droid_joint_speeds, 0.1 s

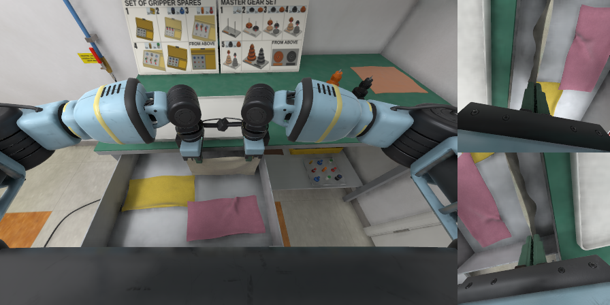R joints 112 24 -88 100 81 -89 -14, 491 -67 815, 1 0 -100, 100 1 1, 2. L joints 113 29 -90 104 83 -88 -15, 484 98 816, 0 0 -100, -100 0 0, 2. Torso joints 348. Base. Head 0 54. Camera 207 0 1239, 58 0 -81, 0 -100 0

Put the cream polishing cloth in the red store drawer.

[-0.10, 0.02, -0.08, 0.17, -0.18, 0.08, 0.17, 0.95, -0.10, 0.06, -0.07, 0.18, -0.17, 0.08, 0.13, 0.95, 0.000, 0.000, 0.000, 0.00, 0.00, 0.00]
